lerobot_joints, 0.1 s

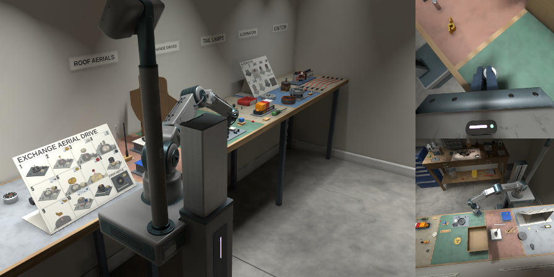R joints 68 67 -21 59 45 88 31, 287 -551 874, 37 47 -80, 80 -61 1, 6. Torso joints 544. Base. Camera -799 817 1637, 57 -73 -38, -79 -61 -2
{"j1.pos": 67.8, "j2.pos": 67.2, "j3.pos": -21.1, "j4.pos": 58.7, "j5.pos": 45.3, "j6.pos": 88.2, "j7.pos": 31.1, "grip.pos": 6, "t1.pos": 544.0, "forward.pos": 0.0, "left.pos": 0.0, "turn_left.pos": 0.0}

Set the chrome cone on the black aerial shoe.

{"j1.pos": 67.8, "j2.pos": 67.0, "j3.pos": -21.1, "j4.pos": 59.0, "j5.pos": 45.3, "j6.pos": 88.0, "j7.pos": 31.0, "grip.pos": 4, "t1.pos": 543.8, "forward.pos": 0.0, "left.pos": 0.0, "turn_left.pos": 0.0}
